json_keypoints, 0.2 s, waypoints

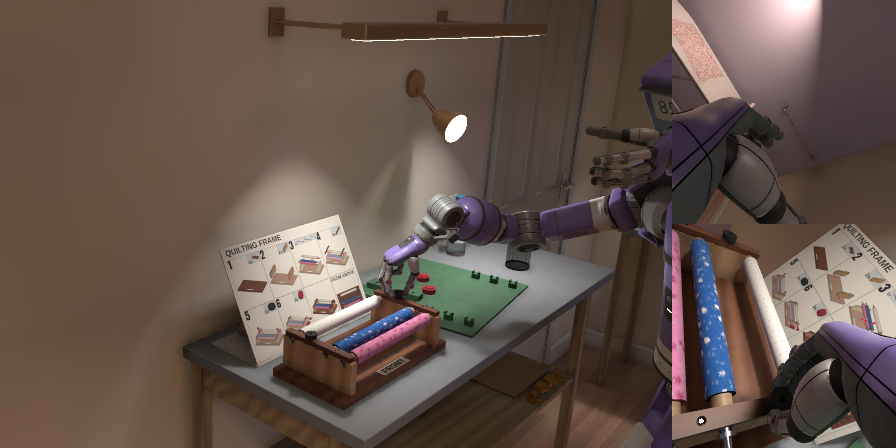R 607 -214 122, 0 0 -100, 100 9 0, 19, tips 15 30 123, 24 65 125, 7 65 124, -10 40 62. L 407 301 590, 96 -27 0, -26 -93 28, 96, tips 15 12 123, 21 -106 124, 4 -106 125, -13 -107 122. Base. Camera 917 1402 805, -9 -95 -30, -100 8 4
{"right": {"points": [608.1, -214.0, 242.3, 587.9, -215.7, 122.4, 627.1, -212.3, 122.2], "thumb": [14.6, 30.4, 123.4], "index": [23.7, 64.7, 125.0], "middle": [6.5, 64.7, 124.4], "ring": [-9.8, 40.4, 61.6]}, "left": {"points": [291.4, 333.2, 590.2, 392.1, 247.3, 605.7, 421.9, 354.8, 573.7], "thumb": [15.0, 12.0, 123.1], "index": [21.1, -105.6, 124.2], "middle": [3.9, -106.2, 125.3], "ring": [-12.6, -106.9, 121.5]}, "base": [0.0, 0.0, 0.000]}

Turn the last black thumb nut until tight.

{"right": {"points": [609.5, -213.8, 242.4, 597.7, -208.3, 122.5, 620.2, -218.6, 122.4], "thumb": [15.9, 41.7, 120.1], "index": [23.2, 58.9, 122.9], "middle": [6.3, 60.0, 122.8], "ring": [-9.8, 40.4, 58.6]}, "left": {"points": [291.4, 333.2, 590.7, 392.0, 247.2, 606.1, 421.9, 354.7, 574.1]}, "base": [-0.3, -0.4, 0.000]}
